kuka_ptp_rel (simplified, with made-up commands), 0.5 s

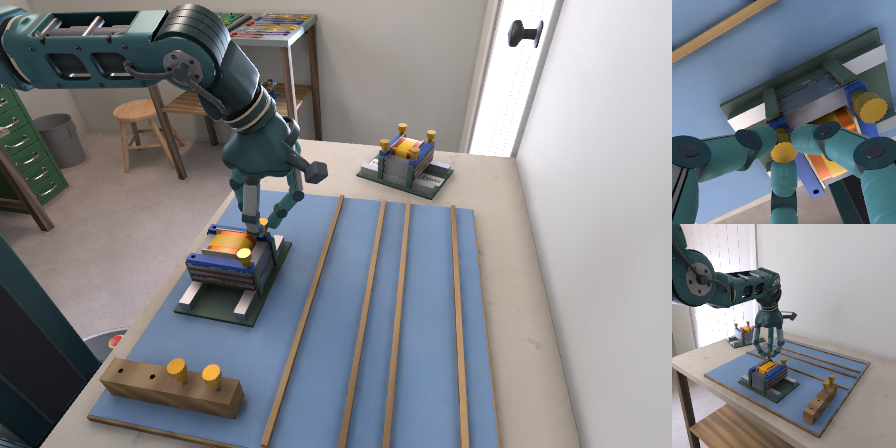R joints -11 24 66 15 -62 151, 534 103 103, -13 -8 -99, -80 -58 15, 13, tips 0 -15 152, 13 7 152, -14 8 152. Torso joints 837. Base. Camera 757 -287 455, -21 74 -64, 97 25 -3

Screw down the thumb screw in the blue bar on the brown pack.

PTP_REL {A1 -0.64, A2 -0.50, A3 0.64, A4 -4.70, A5 1.67, A6 9.14}
GRIP(20.0)
SET_thumb({thumb_x 0.0, thumb_y -9.7, thumb_z 2.4})
SET_index({index_x 9.7, index_y 4.4, index_z 3.3})
SET_middle({middle_x -9.3, middle_y 5.8, middle_z 3.4})
